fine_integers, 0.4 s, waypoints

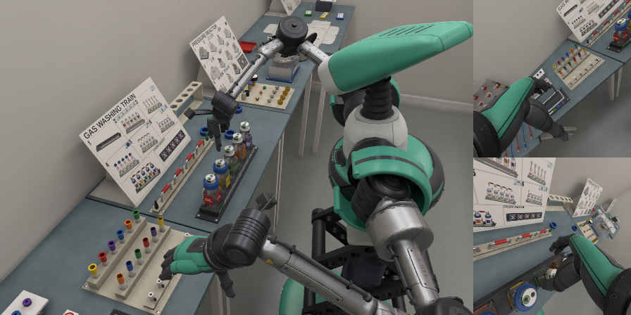R 495 -165 180, 0 1 -100, 42 -91 -1, 64, tips 15 7 124, 23 86 126, 6 86 125, -10 41 65, -22 40 59. L 377 433 299, -1 0 -100, -94 34 1, 96, tips 15 12 123, 21 -106 124, 4 -106 125, -13 -107 122, -28 -104 102. Base. Camera 231 828 908, 15 -77 -62, -98 -18 -2
49513,-16509,17957,-30602,-6735,24,6373,1477,727,12436,2347,8582,12557,603,8618,12539,-968,4101,6495,-2190,3987,5859,37737,43302,29886,18011,-25628,-6,9600,1511,1201,12308,2107,-10573,12421,399,-10627,12528,-1252,-10684,12157,-2814,-10442,10219,0,0,0

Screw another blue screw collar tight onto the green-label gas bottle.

53280,-25986,14957,-27958,-14250,-26,6402,1493,719,12432,2357,8637,12556,586,8637,12540,-967,3999,6583,-2091,3888,5963,37762,43263,29806,18070,-25596,-18,9600,1511,1201,12308,2107,-10572,12421,399,-10627,12528,-1252,-10684,12157,-2815,-10442,10219,4,-17,-1
